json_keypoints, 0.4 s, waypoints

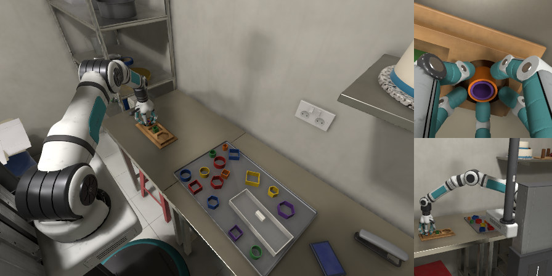R 496 543 837, 0 0 -100, 55 84 0, 38, tips 0 -28 146, 26 -8 147, 16 21 147, -16 22 147, -26 -8 147. Base. Camera 140 -377 1595, 49 54 -69, 76 -65 3
{"arm": {"points": [496.2, 543.2, 957.0, 480.5, 518.8, 837.0, 512.5, 567.4, 837.0], "thumb": [0.0, -27.9, 146.4], "index": [25.6, -8.4, 146.5], "middle": [15.9, 21.4, 146.6], "ring": [-15.8, 21.6, 146.7], "little": [-25.8, -8.5, 146.7]}, "base": [0.0, 0.0, 0.000]}

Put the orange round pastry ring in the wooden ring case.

{"arm": {"points": [496.2, 543.2, 959.6, 478.5, 515.9, 839.6, 514.5, 570.4, 839.6], "thumb": [0.0, -30.2, 146.4], "index": [28.4, -9.2, 146.7], "middle": [18.4, 25.7, 146.4], "ring": [-17.8, 24.0, 146.8], "little": [-28.6, -9.3, 146.9]}}
